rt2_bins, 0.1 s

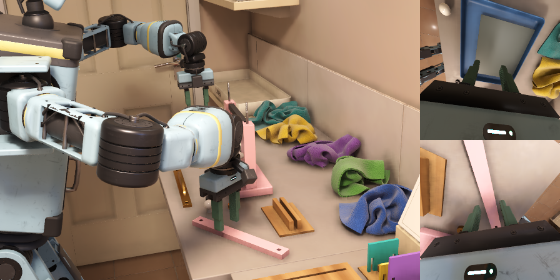R 406 -302 37, -1 1 -100, -81 -59 0, 42. L 467 307 123, 1 0 -100, 100 -2 1, 45. Base. Camera 186 -1296 586, 18 92 -33, 97 -21 -6

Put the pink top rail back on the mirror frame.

0 127 129 121 128 128 128 157 128 128 128 128 128 128 151 128 128 128
